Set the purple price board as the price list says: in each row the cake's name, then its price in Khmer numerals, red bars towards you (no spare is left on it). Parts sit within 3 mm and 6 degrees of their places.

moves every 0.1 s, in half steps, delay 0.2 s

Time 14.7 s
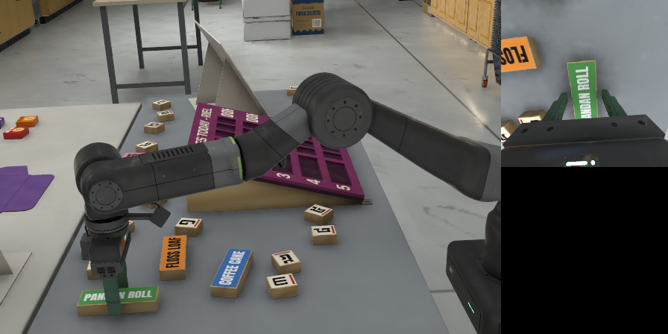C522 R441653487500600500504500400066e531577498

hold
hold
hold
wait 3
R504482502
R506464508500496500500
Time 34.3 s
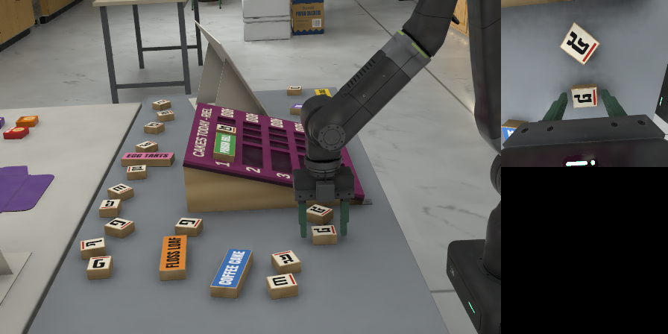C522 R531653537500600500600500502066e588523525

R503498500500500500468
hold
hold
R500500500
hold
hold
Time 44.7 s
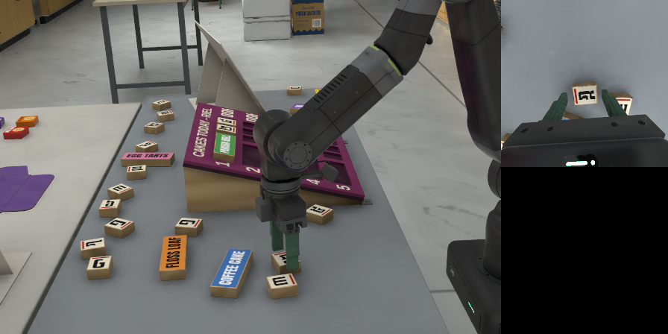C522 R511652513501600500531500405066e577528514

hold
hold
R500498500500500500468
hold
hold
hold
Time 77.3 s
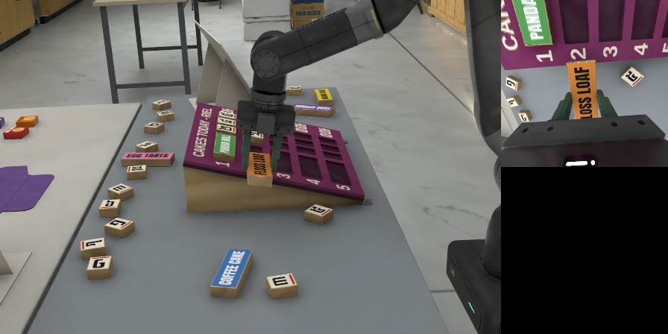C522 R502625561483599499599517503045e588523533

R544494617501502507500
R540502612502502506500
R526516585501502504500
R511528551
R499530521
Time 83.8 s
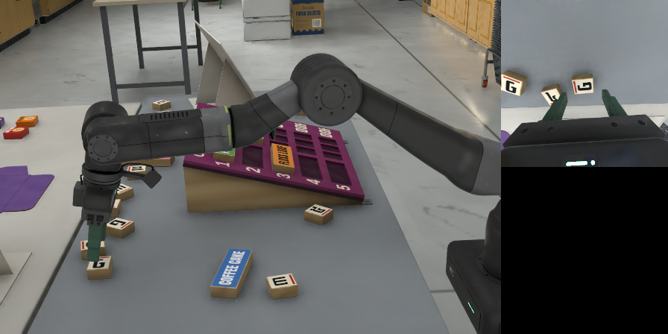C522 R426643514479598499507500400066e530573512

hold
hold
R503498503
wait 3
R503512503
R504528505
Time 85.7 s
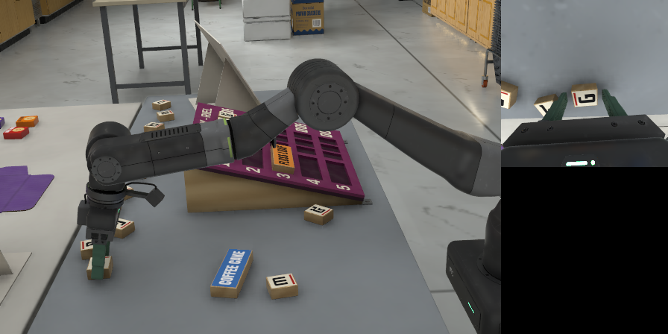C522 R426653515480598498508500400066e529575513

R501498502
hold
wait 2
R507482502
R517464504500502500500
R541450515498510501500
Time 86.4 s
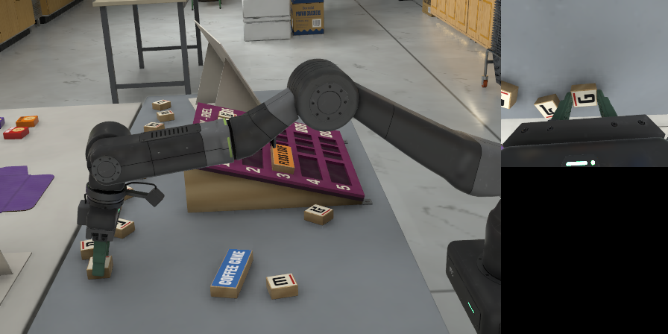C522 R426653515480598498508500400045e529575513

R570448528498518501500
R597452542498524501500
R612462548497528500500
R618470553497534500500
R618474553497538500500
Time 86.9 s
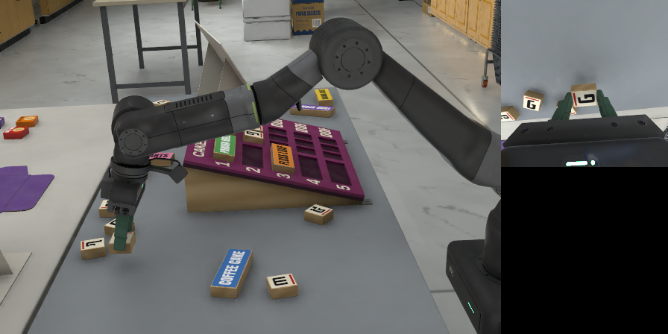C522 R440642521479598500496499400045e541556516

R618476553496540501500
R618476553497542503500
R617476557497544503500
R613474562497546503500
R605474571495546504500
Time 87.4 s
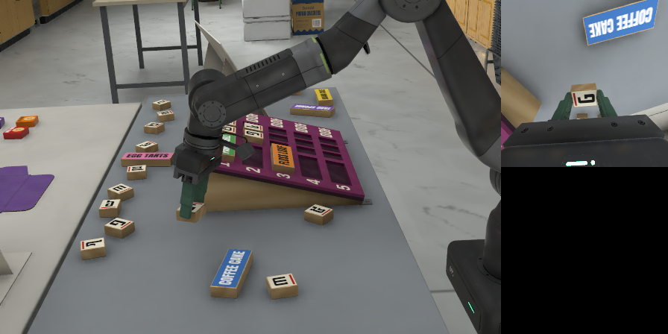C522 R471635536477597504462495408045e565534523

R595474585495546504500
R581474599495548504500
R566474609497548505500
R551474616495546507500
R541474622495546507500
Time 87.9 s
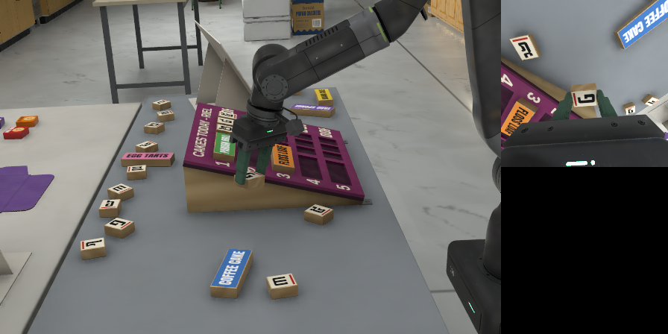C522 R498629557476597510427489432045e587523529

R535474627495544507500
R535474627498542507500
R535476627498538507500
R533478625498536507500
R530490625498534507500
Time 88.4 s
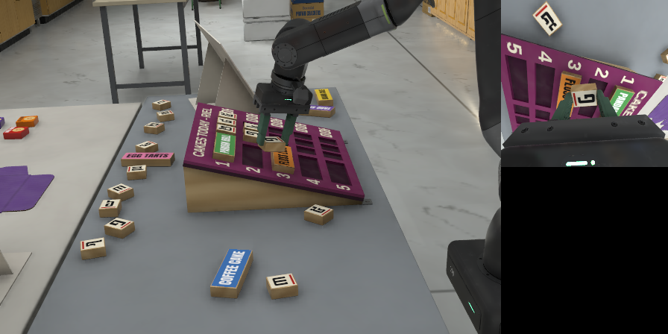C522 R509622589475596515407481468045e593522538

R527506621498530507500
R517530593498522504500
R506546560500514503500
R497544528501508502500
R496532511
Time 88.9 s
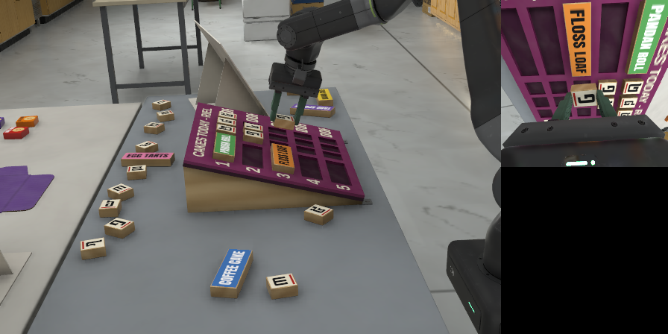C522 R516623620475595518403475496045e589525551

R498516501
hold
hold
hold
hold
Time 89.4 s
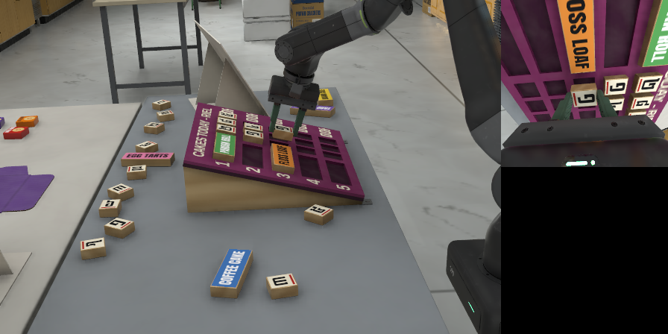C522 R515630625475595520403474499045e585528555

hold
R501498494
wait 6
R500508500
R496516501500500503500
R496520501
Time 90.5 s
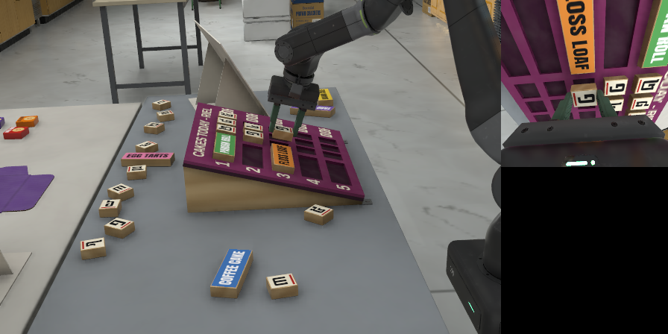C522 R515630624475595520403474499045e585528554

R496516498
R497514497
R497512497
R499510498
R499506498
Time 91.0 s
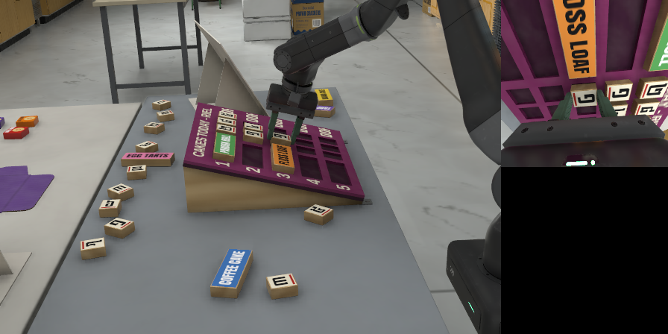C522 R514635624474594519404473499045e582529556

hold
hold
R502498499500500500511
hold
hold
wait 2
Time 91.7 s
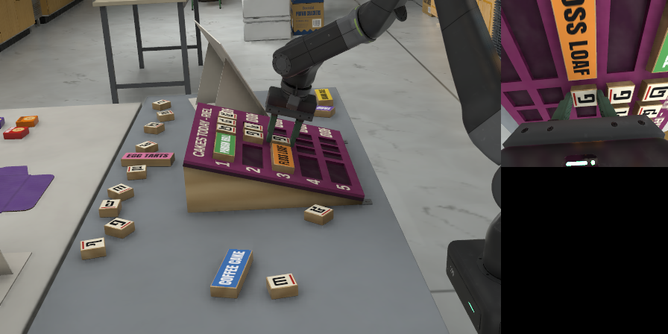C522 R513637624474595519404474499045e581530557

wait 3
R506482495
R507464486
R498452466497502500500
R479450443494504499500
R452458420490508500500
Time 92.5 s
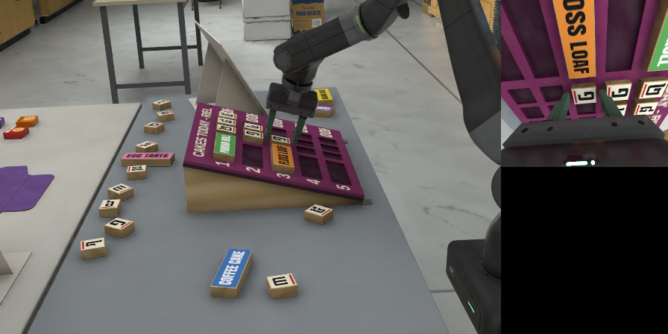C522 R514633624474595519404473499056e583528555

R432470405486510501510
R422482396482510500500
R419486396482510500500
R416488398479512499500
R413486403479514499500
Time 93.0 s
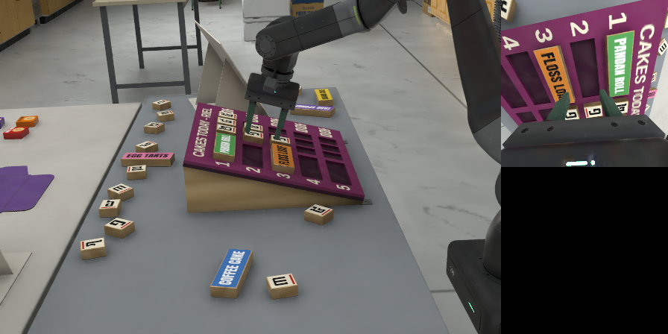C522 R501624602475596511404474509065e582527546

R404488411476514499500
R397486419476514499500
R393488430476514496500
R388486437476514496500
R383488446477514498500
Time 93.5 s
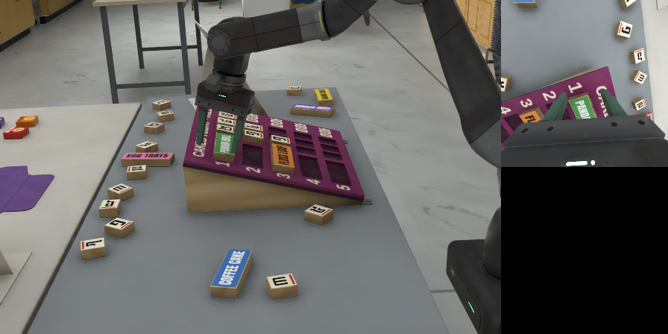C522 R476621577478597495406479526066e568533542

R383488452477514498500
R387500453479514497500
R393516458482512497500
R409548461483510498500
R427576464485510497500
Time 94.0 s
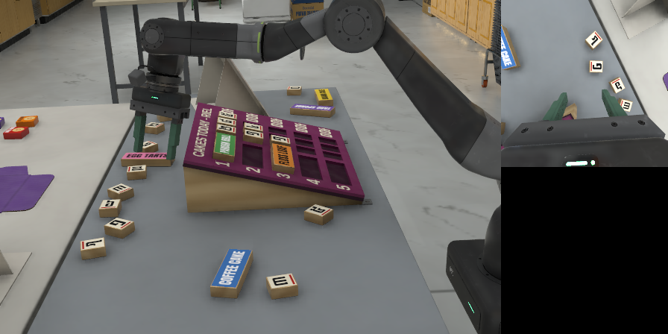C522 R445618563481596479409491541066e544554542

R453590474487508497500
R475588482490506500500
R492562491
R499540496497502500500
R500518497
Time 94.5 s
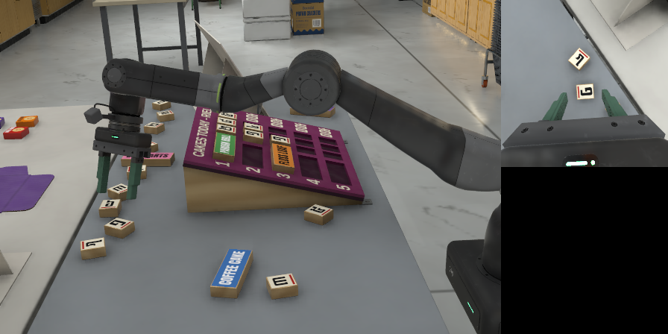C522 R428637554482593469413499549066e528578542

hold
hold
hold
hold
hold
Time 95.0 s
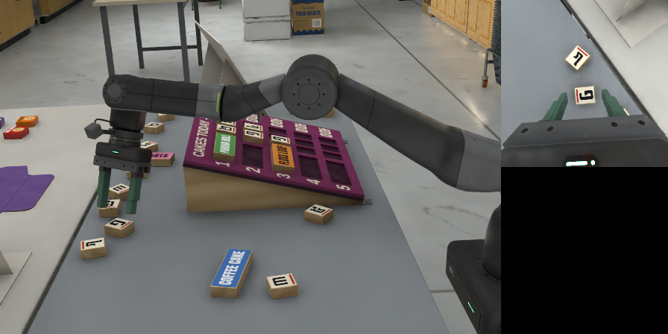C522 R428643553482593468413500550066e527580543

R504514502
R507530505501498502500
R505540503
R503536500
R502526499
R503514500
R503504500
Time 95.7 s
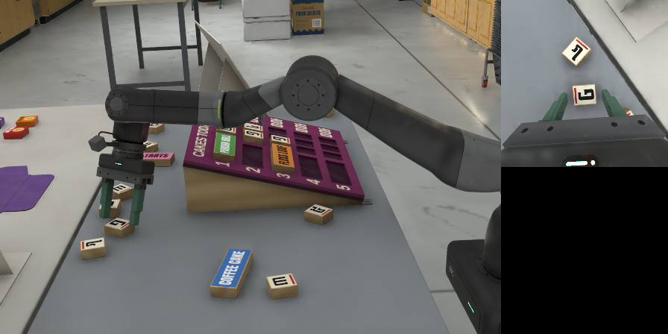C522 R428651554481593468413499549066e526581543

hold
R502498499
R502498499500500500468
hold
hold
hold
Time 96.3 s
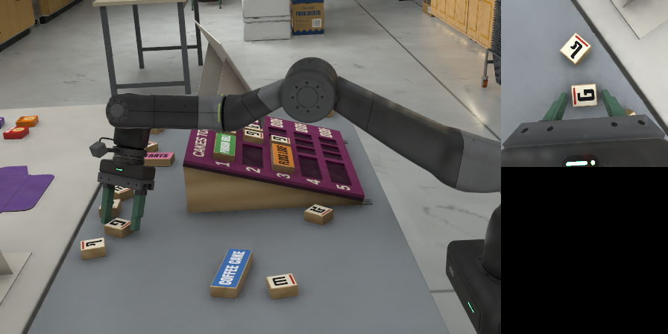C522 R428653554481593468413499549066e526582543

hold
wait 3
R503480500
R504458502
R507424505500496503500
R510398510500494503500
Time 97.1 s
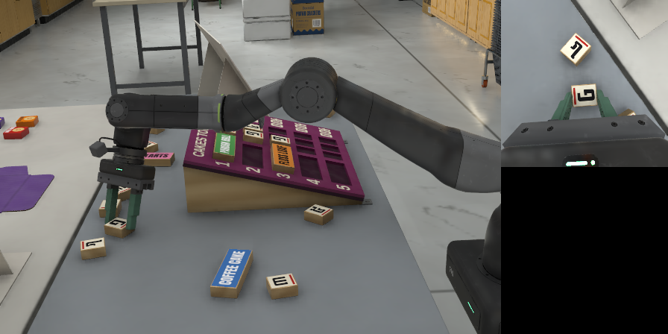C522 R428651554481593468413500549045e526581543

R520382518501492504500
R533386525501490504500
R555404538501488504500
R576426551501488504500
R593456563501488504500
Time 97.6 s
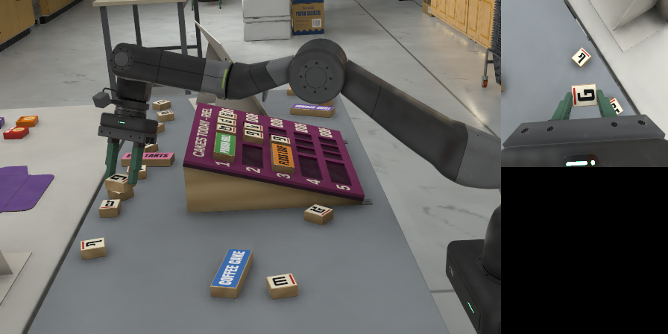C522 R432626558480592467410496544045e531572545

R603478568502486506500
R607492570502486506500
R607496570502486506500
R607498570502486506500
R608498569502486506500
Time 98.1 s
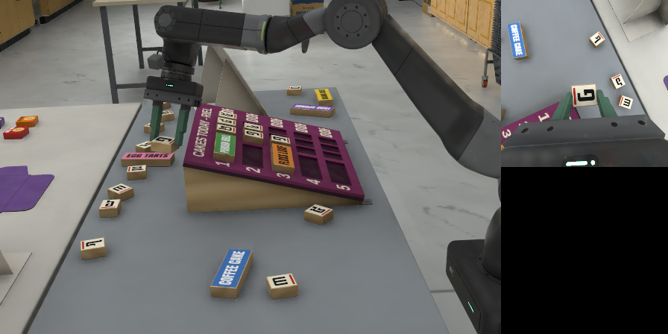C522 R456615575479592466406491533045e550550552

R608498569502484506500
R607498570502484506500
R607498570502486506500
R607498567502486506500
R607498567502486506500
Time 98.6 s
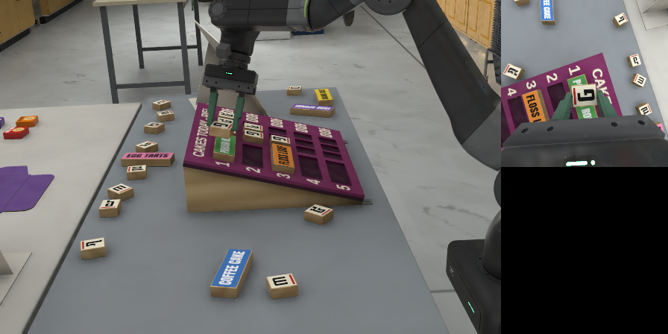C522 R484615595478591464403484519045e568538559

R607498570502486506500
R607500570502488506500
R607504567503490503500
R600522562503490503500
R589544551501490504500
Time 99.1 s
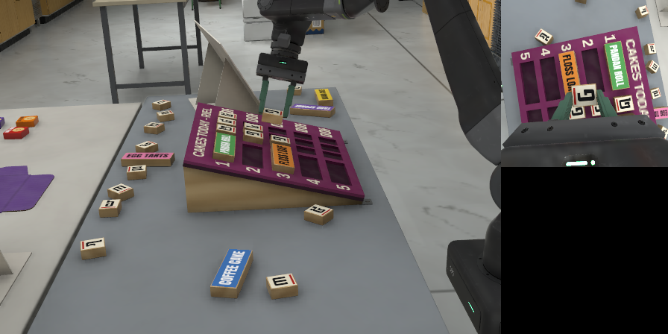C522 R512615614476590463403477507045e581533566

R558566530501492504500
R529572510
R507560496502498499500
R501538494
R499516496
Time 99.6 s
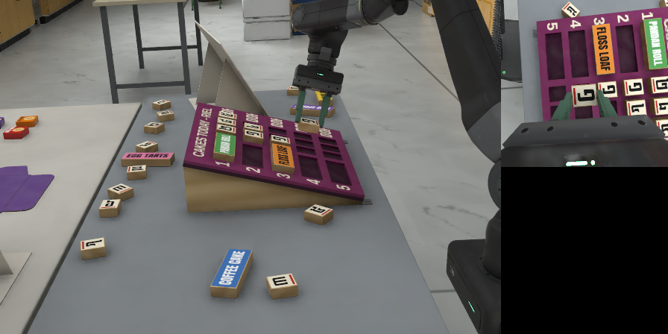C522 R531628626476589462404474500045e586535574

R500504497
hold
hold
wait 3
R499506496501500502500
R498516494
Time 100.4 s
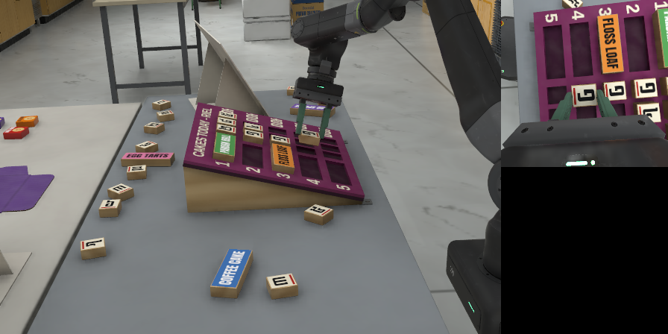C522 R531634625476589462403474499045e584536575

R496520495
R496518498
R496516498
R496512498
R499508498
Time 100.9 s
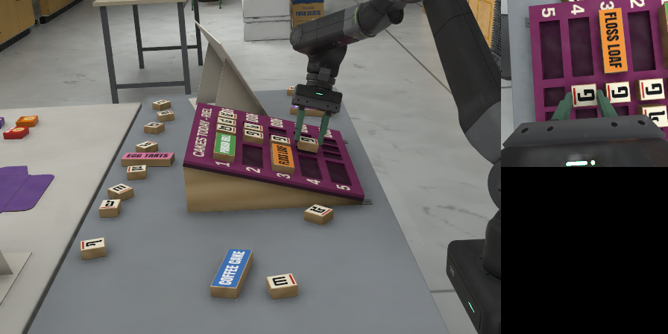C522 R530638625476589462404474499045e583537576

R499506498
hold
hold
hold
R502498499500500500511
hold
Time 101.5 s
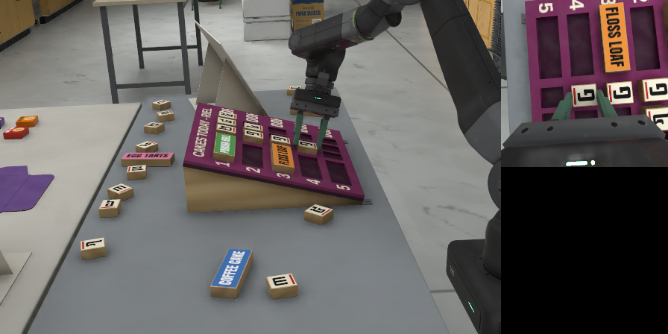C522 R529640625476590462403474499045e582538577

hold
hold
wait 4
R503480500
R504458505
R499424506502508499500
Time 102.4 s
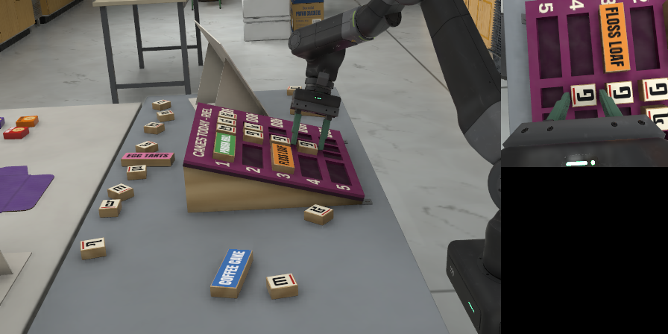C522 R529640625476589462403474499056e582538577

R487400503499518496500
R456402487499524493500
R423426470499528493510
R398456455498534491500
R386480449498538491500
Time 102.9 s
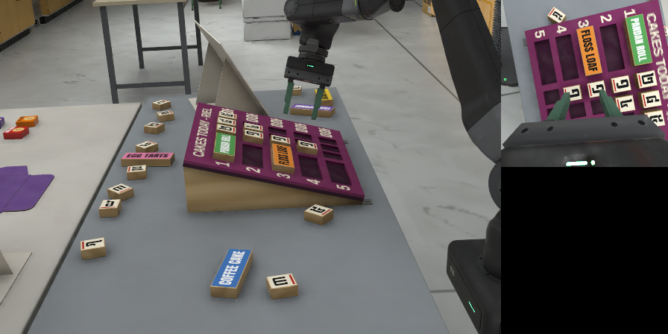C522 R523619624475591466403478512056e585534571

R382494447498542491500
R382498444498544491500
R383498443496546493500
R382500444498548494500
R382498444498550494500
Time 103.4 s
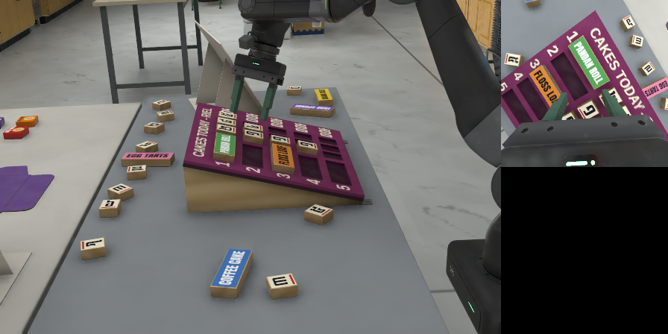C522 R492615610472592474413487547066e575535563

R382498444496550495500
R383498446496550498500
R383500446496548498500
R382498444496546498500
R382502444496546501500
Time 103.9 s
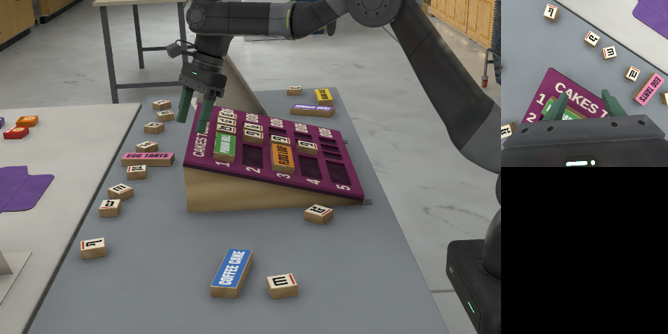C522 R460615596468593485442493582066e559543556

R384510448497544503500
R387524451497542503500
R400556458494538502500
R418582466495534504500
R446594482497526503500
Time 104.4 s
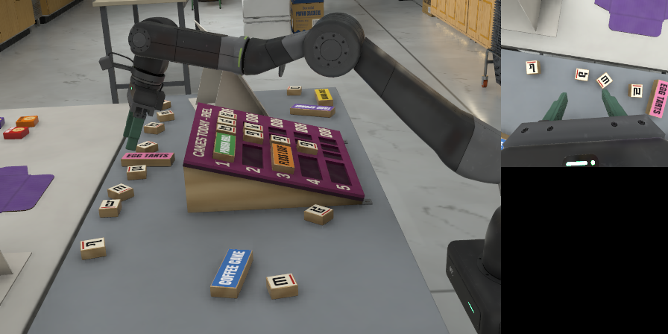C522 R429619581464593495479497598066e538563548

R470590491498520504500
R487568500498512504500
R494542499
R500518500
R502506499500500500500
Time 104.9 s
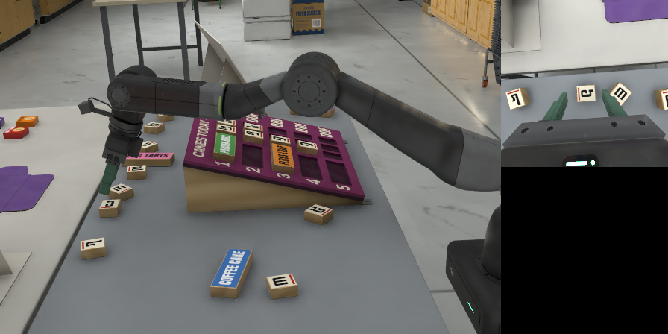C522 R418640578462592499498500600066e528580545

hold
hold
R504516502502502499500
R507536502
R506544501
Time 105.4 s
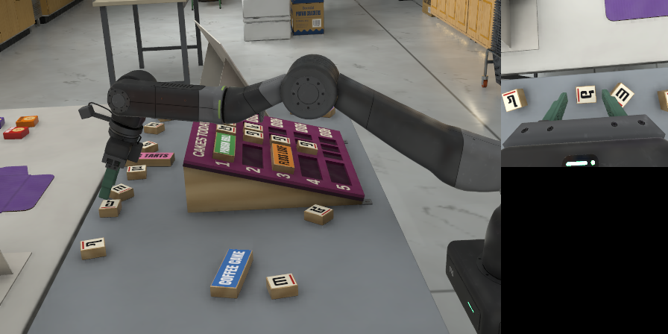C522 R418642578462592499498500600066e527581545

R503536500
R503526500
R503514500
hold
hold
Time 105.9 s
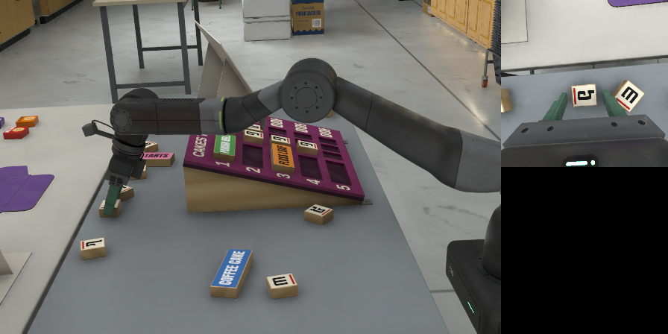C522 R419652578463593500499499600066e526582545

R502498499500500500468
hold
hold
hold
hold
hold
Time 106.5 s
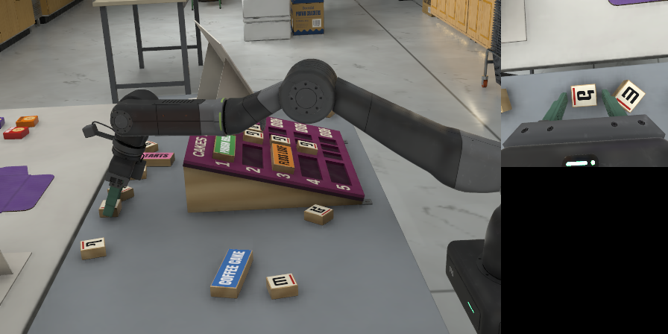C522 R419653578463593500499500600060e526583545

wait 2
R503480497
R506460498500498500500
R509426498502492499500
R514400499502484499500
R524384504502478499500
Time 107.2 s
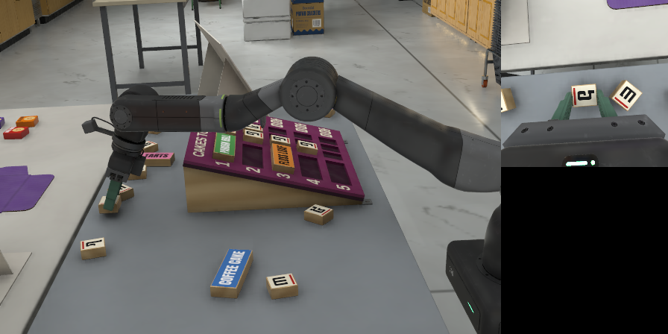C522 R419649578463593500499500600045e527581545

R537384514504474499500
R555404530504472499500
R574426543503470497500
R591454554503468497500
R601476562504464499500
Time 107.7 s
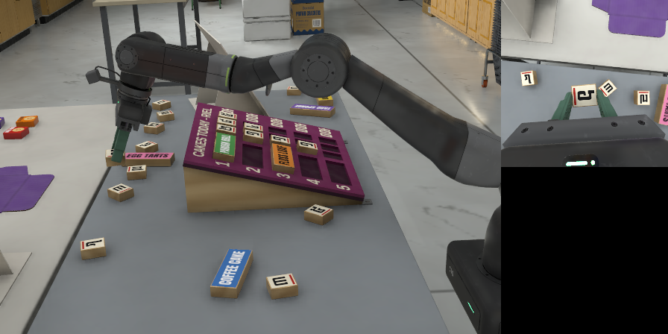C522 R429620583464593495476496597045e536566549

R606490569504462502500
R606496569504460502500
R606496566504460502500
R606498566503458500500
R607498567504458502500
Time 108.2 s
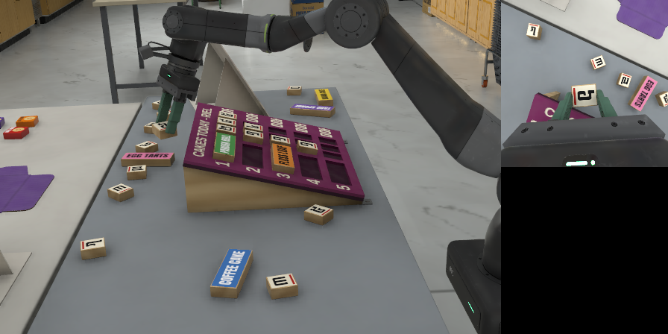C522 R452615599466593487447493585045e551551557

R606498569504458505500
R606496566504458505500
R604498567504458505500
R604496567502460506500
R604496567502460506500
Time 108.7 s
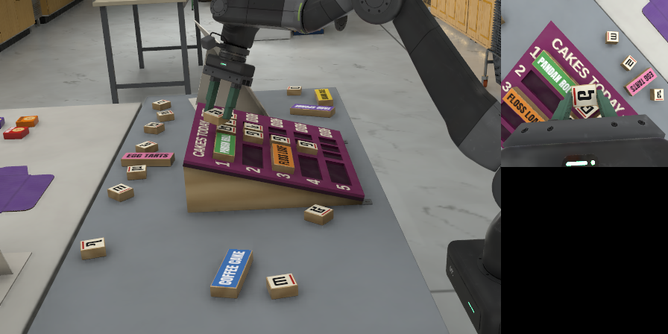C522 R480615618470593478420488558045e565544567

R607498567502462506500
R606498566501464507500
R604500567501466507500
R604506567501468507500
R598524562501472507500
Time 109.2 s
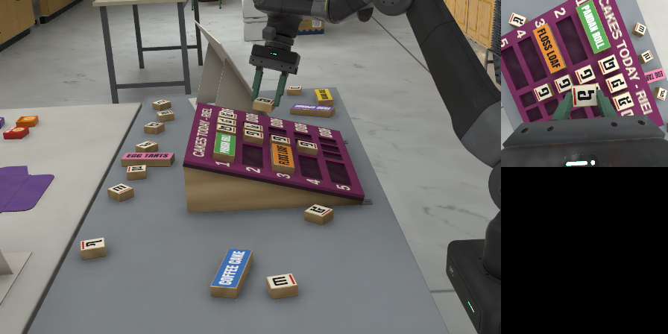C522 R508615636473591469405481526045e575543578

R586544551502476506500
R556564527501482504500
R526570507500486503500
R506558495501492502500
R501538494
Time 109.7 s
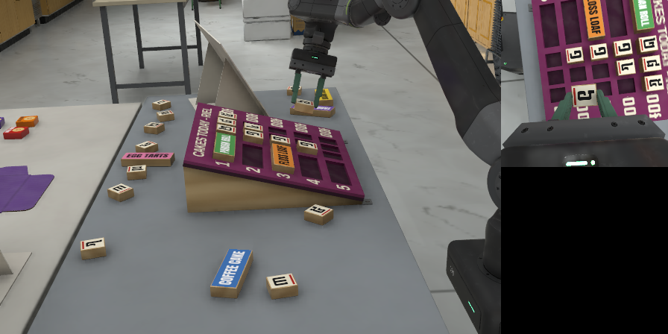C522 R531624651476590463403475503045e582547590

R501516494
hold
hold
hold
R497508497
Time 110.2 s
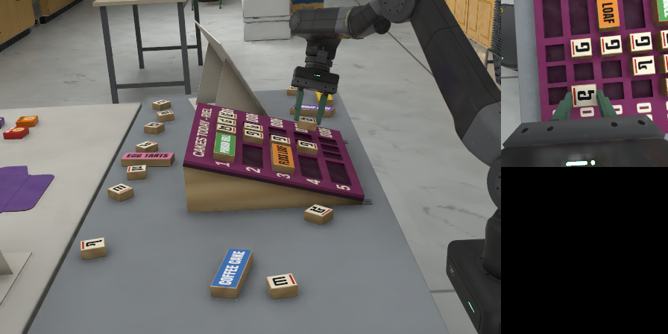C522 R531633651476590463403474499045e581549592

R493518498498500501500
R492524499
R494520499
R496514498
R497510497
R500508497
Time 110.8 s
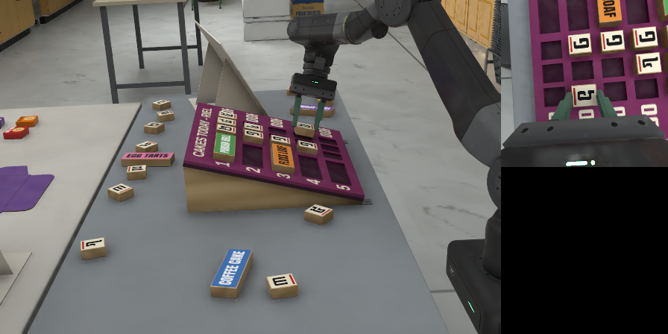C522 R530638651476589462403474500045e580552593

R500506497
hold
hold
hold
R502498499500500500511
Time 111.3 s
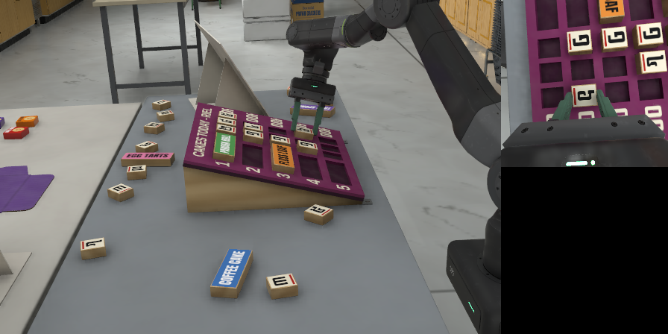C522 R529640651476589462403474499045e579552594

hold
hold
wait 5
R505482503
R511466507
R514456489503500500500
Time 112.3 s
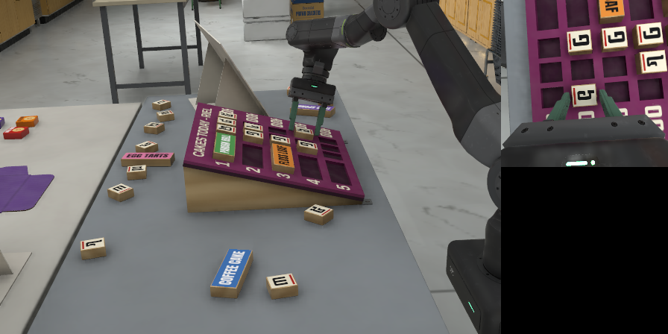C522 R529640651476589462403474499056e579553594

R514458460504498499500
R511470416506498498500
R508486384505498496510
R507494370507498496500
R506500368507498496500
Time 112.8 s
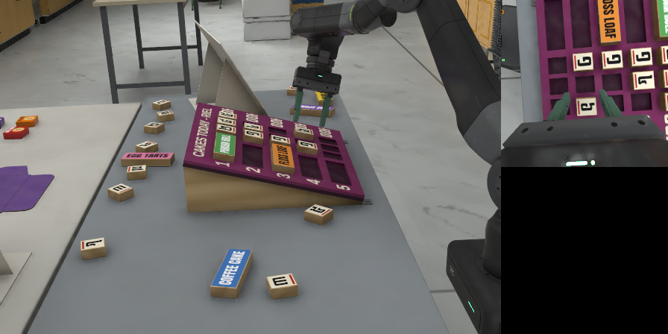C522 R532631639477591465403475498056e583543585

R506502368509498495500
R505502371509496495500
R504500370509496495500
R504502370511496494500
R503502368511496494500
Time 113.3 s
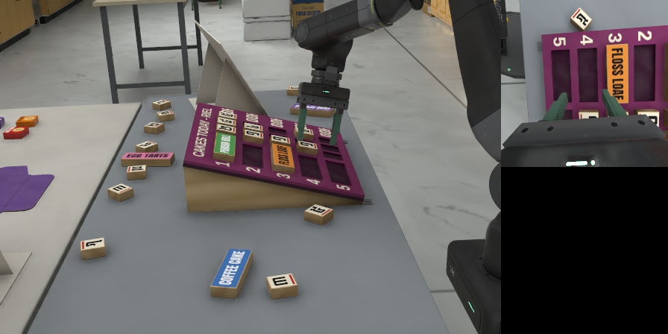C522 R533632605481594472402479494066e590527560

R497502370511496494500
R490502371511496494500
R484502373511496494500
R477502374511496494500
R470502375509496495500
